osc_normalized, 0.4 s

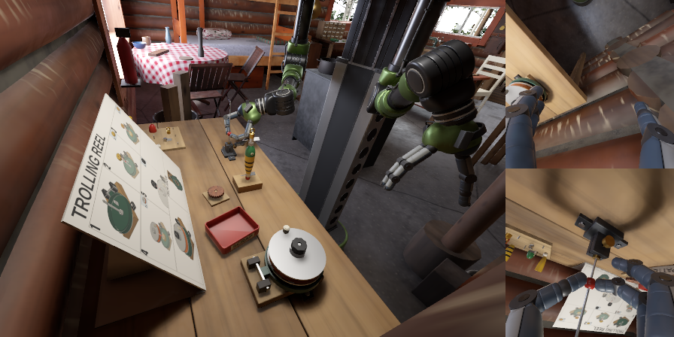R 465 -91 915, 76 5 -65, -33 88 -33, 21, tips 0 -12 130, 12 39 143, -12 13 131. L 308 471 1033, 21 17 -96, -66 75 -1, 126, tips 0 75 145, 12 -74 147, -12 -74 147. Base. Camera 826 556 1318, -48 -65 -59, -83 54 9

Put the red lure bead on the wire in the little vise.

[-0.001, -0.002, -0.049, 0.000, 0.000, 0.000, 0.72, 0.000, 0.000, 0.000, 0.000, 0.000, 0.000, 0.000, 0.000, 0.000, 0.000, 0.000, 0.000, 0.000, 0.000, 0.000, -1.00, 0.000, 0.000, 0.000, 0.000, 0.000, 0.000, 0.000, 0.000, 0.000, 0.000, 0.000, 0.000]
